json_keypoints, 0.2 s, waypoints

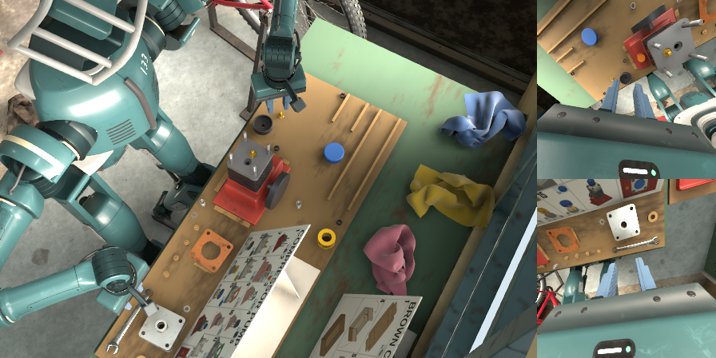R 303 -329 217, -1 1 -100, -2 -100 -1, 32. L 366 189 267, -1 0 -100, -72 -69 1, 25. Base. Camera 750 -527 1696, -20 35 -91, 87 48 -1
{"right": {"points": [304.4, -329.9, 336.9, 303.8, -303.1, 217.0, 302.8, -355.4, 216.8]}, "left": {"points": [366.7, 189.2, 387.3, 349.7, 173.2, 267.4, 382.3, 204.6, 267.1]}, "base": [0.0, 0.0, 0.000]}

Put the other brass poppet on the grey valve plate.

{"right": {"points": [304.1, -330.2, 336.8, 303.4, -303.5, 216.9, 302.5, -355.8, 216.7]}, "left": {"points": [359.2, 230.4, 337.3, 342.3, 214.7, 217.4, 375.0, 246.1, 217.2]}, "base": [-0.1, 0.0, 0.000]}
